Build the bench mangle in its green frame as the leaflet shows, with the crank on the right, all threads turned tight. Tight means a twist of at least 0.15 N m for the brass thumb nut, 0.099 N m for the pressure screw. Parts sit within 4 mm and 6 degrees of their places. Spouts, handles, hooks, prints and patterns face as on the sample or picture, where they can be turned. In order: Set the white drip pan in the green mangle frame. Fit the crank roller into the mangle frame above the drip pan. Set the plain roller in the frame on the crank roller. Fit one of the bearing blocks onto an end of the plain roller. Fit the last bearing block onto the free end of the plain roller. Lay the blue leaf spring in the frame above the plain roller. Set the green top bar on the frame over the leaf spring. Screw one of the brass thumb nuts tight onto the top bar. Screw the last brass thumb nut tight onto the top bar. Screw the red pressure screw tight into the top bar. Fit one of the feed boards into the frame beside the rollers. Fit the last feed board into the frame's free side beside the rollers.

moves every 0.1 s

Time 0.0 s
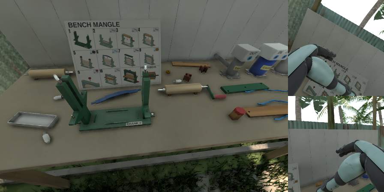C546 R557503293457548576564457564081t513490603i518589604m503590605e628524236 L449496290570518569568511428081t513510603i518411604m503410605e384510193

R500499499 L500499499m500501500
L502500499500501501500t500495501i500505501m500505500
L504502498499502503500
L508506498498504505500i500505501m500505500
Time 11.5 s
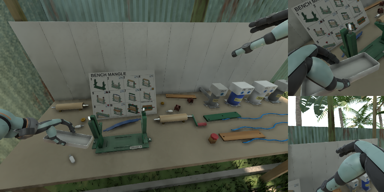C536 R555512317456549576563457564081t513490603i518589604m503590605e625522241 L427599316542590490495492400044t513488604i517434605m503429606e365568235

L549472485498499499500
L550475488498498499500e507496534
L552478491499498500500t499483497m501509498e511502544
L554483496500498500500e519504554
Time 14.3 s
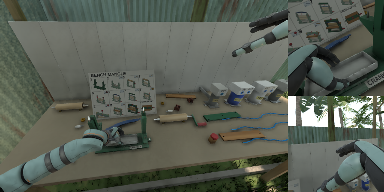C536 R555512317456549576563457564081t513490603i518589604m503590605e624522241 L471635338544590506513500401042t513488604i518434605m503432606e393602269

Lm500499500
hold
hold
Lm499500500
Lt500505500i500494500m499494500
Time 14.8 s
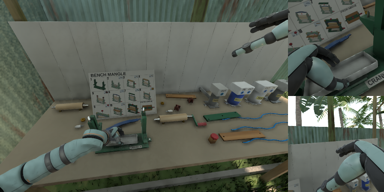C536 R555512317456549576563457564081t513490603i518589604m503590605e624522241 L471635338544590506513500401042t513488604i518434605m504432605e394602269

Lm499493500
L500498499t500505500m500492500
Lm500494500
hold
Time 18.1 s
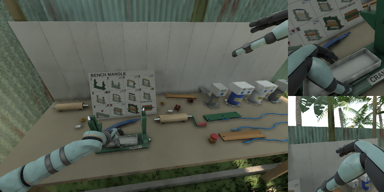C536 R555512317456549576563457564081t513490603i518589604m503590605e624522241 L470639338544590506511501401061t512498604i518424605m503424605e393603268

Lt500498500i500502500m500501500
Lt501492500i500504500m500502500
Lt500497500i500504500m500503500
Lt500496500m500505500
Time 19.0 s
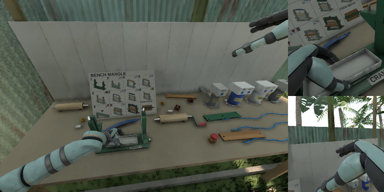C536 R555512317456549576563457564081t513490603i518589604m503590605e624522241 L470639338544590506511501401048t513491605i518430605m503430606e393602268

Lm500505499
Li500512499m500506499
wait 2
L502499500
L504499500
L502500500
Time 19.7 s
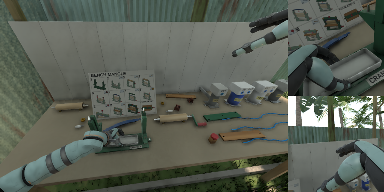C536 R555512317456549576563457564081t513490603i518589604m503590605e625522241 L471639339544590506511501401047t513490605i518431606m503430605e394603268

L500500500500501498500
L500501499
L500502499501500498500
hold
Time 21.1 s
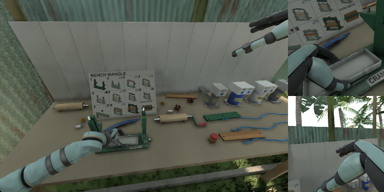C536 R555512317456549576563457564081t513490603i518589604m503590605e624522241 L471639339547588506511501401048t513491605i518431606m504430605e394603267

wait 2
Lt500483498i500511499
Lt500492500i500505500m500502500
Lt500501500i500499500m500499500
hold
Lt500501500i500498500m500498500
Lt500501500i500498500m500497500
Lt500503500i500496500m500496500
Lt500506500i500495500m500492500
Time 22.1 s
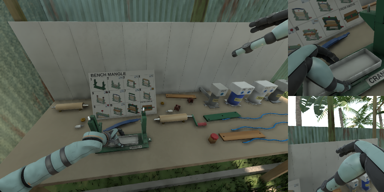C536 R555512317456549576563457564081t513490603i518589604m503590605e624522241 L471639339547588506511501401055t513494605i518427606m504427605e394603267

L500498499t500504500m500496500
hold
hold
R500501500499499500500t500506501i500494501m500494500 L497495499
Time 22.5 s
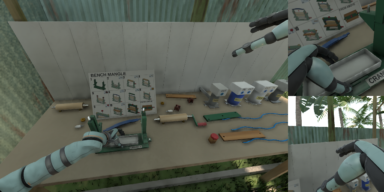C536 R555512317456549576563457564081t513490603i518589604m503590605e624522241 L471639339547588506511501401061t513498605i518424606m504423605e394603267

R501506504498498499500t500511501i500489501m500488500 L494489499
R502512509496496498500t500508501i500494501m500488500 L495480498501500501500
R504518514494493497500t500505500i500496500m500495500 L498470498502501502500
R505526519493491496500t500501500 L506459500504502503500
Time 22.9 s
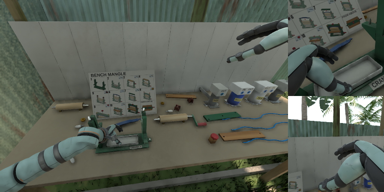C536 R556519322452556568556460572068t513499605i518580606m503578605e627527244 L469629339545589508510504401061t513498605i518424606m504423605e391599268

R505535524492489495500t500513501i500491501m500497500 L517451501506502504500
R505541527492487495500t500502500i500499500m500498500 L518446503508503504500
R505545528492486495500t500508500i500496500m500497500 L511443505508503504500
R504547528493486495500t501520498i500487500m500492500 L495445507508503503500e494469514
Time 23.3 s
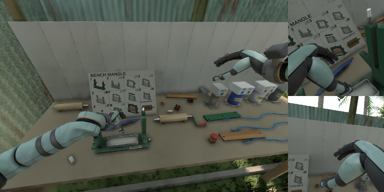C536 R558539334445567550537466587057t513506605i518575606m503576605e630540250 L475605341540590516505516401061t513498605i518424606m504423605e393591277

R502548527495487495500t500497500i500501500m500501500 L478450508509503502500
R501549527496489495500m500502500e501531518 L464457509509504501500
R501549526497490495500i500508499e499538522 L454465510508504501500
R502549526496492495500t500493499e496540522 L449472511507503500500
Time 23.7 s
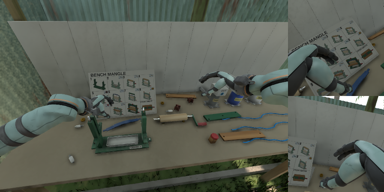C536 R559562346443574536519470593061t513503605i518576606m503577605e631553257 L458588345539589526499528404061t513498605i518424606m504423605e383578273

R504549526496493495500e493536521 L447479511506503499500
R504548526496494495500 L445483512507504498500
R505549526495495495500 L444487513507505497500
R505549527493494495500 L444495513507506495500
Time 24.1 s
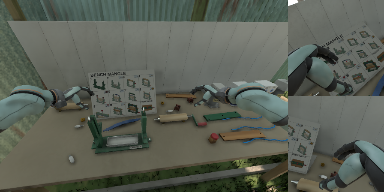C536 R561582357445579526509475596063t513502604i518577605m503577605e627568265 L437582351543585530495536407061t513498605i518424606m504423605e372571259

R504549527492493496500 L444502515507508493500
R503549529492493496500 L448512513507509491500e500522488
R503547531492493496500 L457523507506510490500e509541495
R503545532492494496500 L467527498505510490500
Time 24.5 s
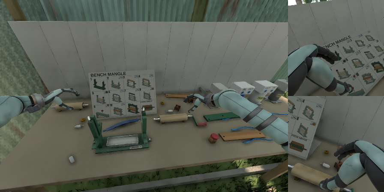C536 R562605370447585509497488599063t513502604i518577605m503577605e619579277 L415587356558575531488546412061t513498605i518424606m504423605e372580252

R504544532492495496500 L477526489503508492500
R501539525493496496500 L485520486502506495500
R498533515495497496500 L491512488501504497500
R496525507498498497500 L496506492
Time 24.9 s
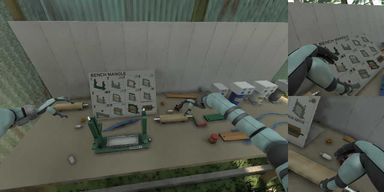C536 R562625381452588495488500599063t513502604i518577605m503577605e606586288 L407597351568568528485550415061t513498605i518424606m504423605e375591249

R495517502500500498500
R497509500500501499500
R499502499
hold
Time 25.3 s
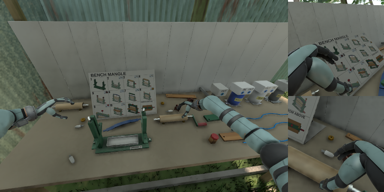C536 R560629381453588495488500599063t513501604i518577605m503577605e603588289 L407597351568568527484550415061t513498605i518424606m504423605e375591248

hold
L500498499
hold
R501497498
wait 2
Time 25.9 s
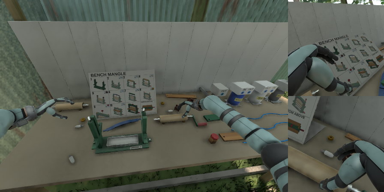C536 R561628381454588495489500599063t513501604i518577605m503577605e604588289 L407597351568568527484550415061t513498605i518424606m504423605e375591248

R500498498
hold
hold
R498504499
R495509499
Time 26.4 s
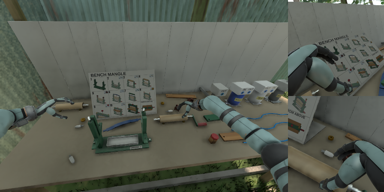C536 R561629381454588495489500599063t513501604i518577605m503577605e603588289 L407597351568568527484550415061t513498605i518424606m504423605e375591248

R492513498
R491516498
R490517498
R491516499
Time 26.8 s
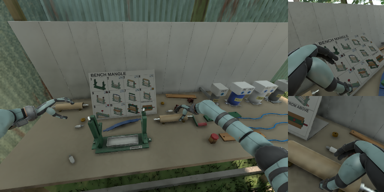C536 R556637381454588495488500599063t513501604i518577605m503577605e600592289 L407597351568568527484550415061t513498605i518424606m504423605e375591248

R492513499
R494509498
R497504498
R500500499
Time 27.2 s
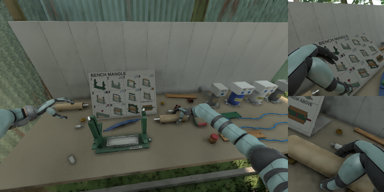C536 R554641380454588495488500599063t513501604i518577605m503577605e598594289 L407597351568568527484550415061t513498605i518424606m504423605e375591248

hold
Rt500504500i500497500m500497500
Rt500509500i500492500m500492500
Rt500513500i500488500m500488500
Rt500512500i500488500m500488500
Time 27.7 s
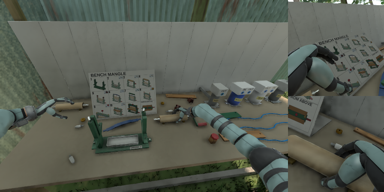C536 R554642381454588495489500599053t513506604i518572605m503572605e598594290 L407597351568568527484550415061t513498605i518424606m504423605e375591248

Rt500511500i500488500m500488500
Rt500506499i500496499m500499499
Rt502523495i499486497m500496498
Rt504539486i499477493m500491496
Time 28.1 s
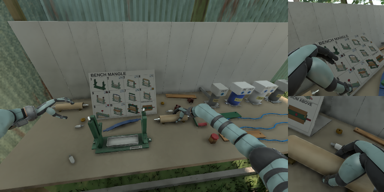C536 R554642381454588495489500599041t513511605i518565605m503564605e598594289 L407597351568568527484550415061t513498605i518424606m504423605e375591248

Rt505542484i499474492m500488496
Rt505542482i500470490m501485495
Ri500469490m501484496
hold
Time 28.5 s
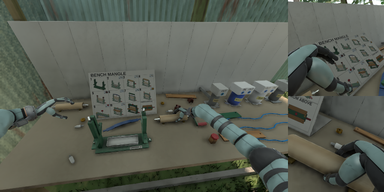C536 R554642380453588495489500599037t513515604i520565605m504564605e598595289 L407597351568568527484550415061t513498605i518424606m504423605e375591248

hold
R500497498500499500500
hold
R500493498
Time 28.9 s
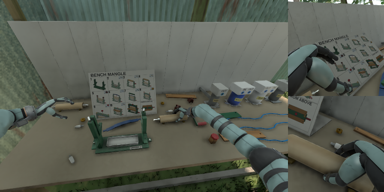C536 R554642380453588495489500599036t513515604i521565605m504563605e598595289 L407597351568568527484550415061t513498605i518424606m504423605e375591248

R500486498
R499476498501499500500
R496466497503499499500t508541482
R490456495504500498500t510540483i495472490
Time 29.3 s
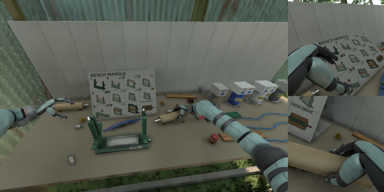C536 R553634380454589496488498599036t508515604i522564605m504564606e601591289 L407597351568568527484550415061t513498605i518424606m504423605e375591248

R483449492505500497500t511537485i495473491m500486495
R477448489506499497500t511535487i495474492m500487496
R472450487507499498500i496475493m500488496
R469452484507500498500t509538485i497473491m500488496
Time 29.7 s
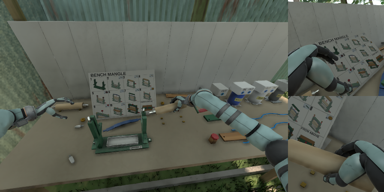C536 R543613376458591504487490599037t513515604i519565605m504563605e605584290 L407597351568568527484550415061t513498605i518424606m504423605e375591248

R468454482507500498500t508541483i498471490m500487495
R467456480507499499500t506542482i499470490
R465458478507499499500t504542481i499469489
R464461475507500500500
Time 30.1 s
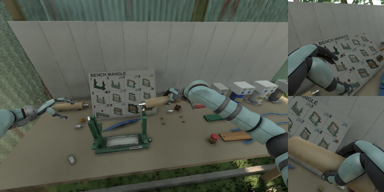C536 R528595369461591514486479597036t517515604i517565605m503561605e604578293 L407597351568568527484550415061t513498605i518424606m504423605e375591248

R463464474508500501500
R462466473508500501500
R461469471508500501500
R459473470509500502500
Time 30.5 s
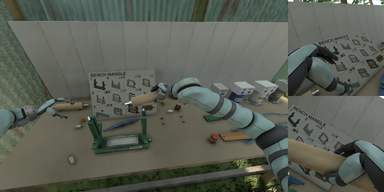C536 R513582359461589525487468594036t513515604i522564605m504562605e597576299 L407597351568568527484550415061t513498605i518424606m504423605e375591248

R458477470510500503500t506541482i495470489
R456483470511500504500t507540483i495471490m500488496
R454491471511499506500t507538485i496473491m500489497
R455500474511499507500t506537486i499474492
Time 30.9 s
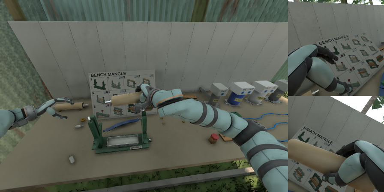C536 R491575346456580540490451587036t515514604i517565605m503561605e582580305 L407597351568568527484550415061t513498605i518424606m504423605e376591248

R460510478511499507500t505541482i499471490m501489496
R470518483510498506500t504542482i500470490
R483523489509498506500t503542482
R494522494506498504500t502542481e502516492
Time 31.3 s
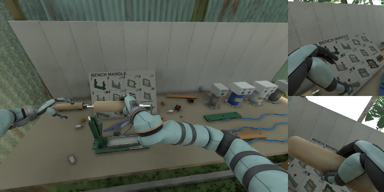C536 R477582339448569551493438578036t516514604i518564605m503561604e572592302 L407597351568568527484550415061t513498605i518424606m504423605e376591248

R500517497502499502500e504508495
R502510499e503503497
R501502499
R501498498
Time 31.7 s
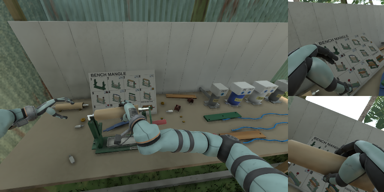C536 R476589339447567552494436576036t512515604i520564605m503562605e573595301 L407597351568568527484550415061t513498605i518424606m504423605e376591248

hold
Rt507541483
R502497498500499501500
R503497499499499503500
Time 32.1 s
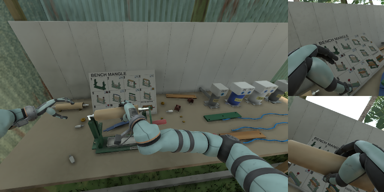C536 R476588339446567552494436577036t512514604i520564605m503562605e573595301 L407597351568568527484550415061t513498605i518424606m504423605e376591248

R503496499497498505500t507539484i497473491m501489497
R503496499497497506500t507537486i497474492m501490498
R503497499497497506500t507536487i497475492m501491498
R503497499498498506500t507535488i498476493
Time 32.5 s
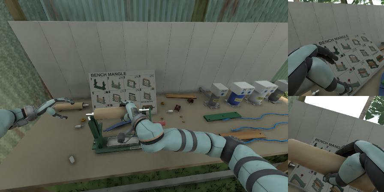C536 R476588339439564546496439579036t513514604i518564605m504562605e576595300 L407597351568568527484550415061t513498605i518424606m504423605e376591248

R502497498499499504500t506534488i498477493
R502497498
Rt505539485i499474492m500490497
Rt505542482i500472490m500489496
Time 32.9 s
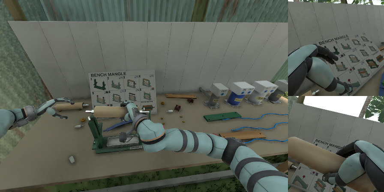C536 R476588339436563545497440580036t514514604i516564605m504562605e577596299 L407597351568568527484550415061t513498605i518424606m504423605e376591248

Rt505543481i501471490m500488496
hold
R501498499499499500500
R501498500
